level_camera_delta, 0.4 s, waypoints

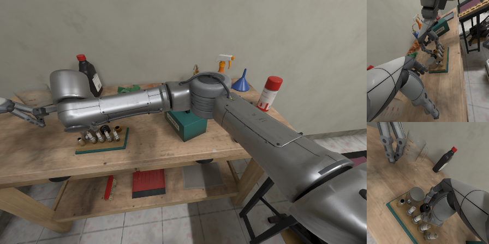R -336 387 408, 0 100 0, -47 0 88, 26, tips 15 30 134, 26 72 135, 7 72 136, -11 43 71. L -533 344 331, 0 100 1, -73 1 -68, 104, tips 9 10 133, 25 -112 135, 6 -113 135, -11 -113 131. Base. Head -8 42. Camera 647, 0 67 74, 100 0 0

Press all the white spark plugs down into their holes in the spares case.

R501507500500500500502t499499500i500500500m500500500r500500500 L500500500t500500500m500500500 B500500500
